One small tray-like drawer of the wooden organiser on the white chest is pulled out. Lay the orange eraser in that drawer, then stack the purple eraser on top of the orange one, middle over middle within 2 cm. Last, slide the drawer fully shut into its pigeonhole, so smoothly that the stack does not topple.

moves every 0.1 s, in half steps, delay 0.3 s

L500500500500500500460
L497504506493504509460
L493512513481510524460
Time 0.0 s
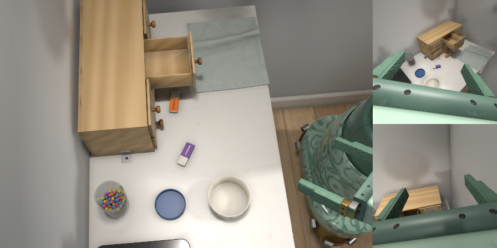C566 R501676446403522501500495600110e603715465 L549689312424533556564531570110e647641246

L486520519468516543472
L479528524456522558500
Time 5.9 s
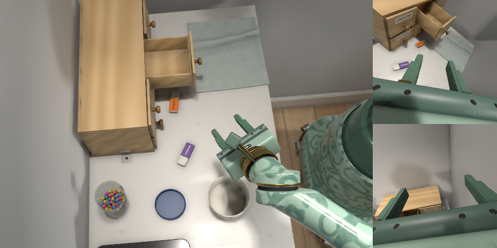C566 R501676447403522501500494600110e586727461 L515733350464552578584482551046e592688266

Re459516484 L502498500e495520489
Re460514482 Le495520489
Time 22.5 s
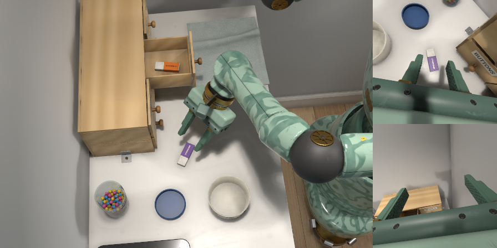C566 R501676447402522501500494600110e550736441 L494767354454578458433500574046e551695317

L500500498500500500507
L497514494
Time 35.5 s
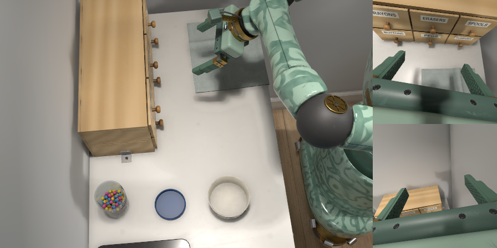C566 R501677447402522501500494600110e550736441 L500740402432573507511500599110e553683329

done
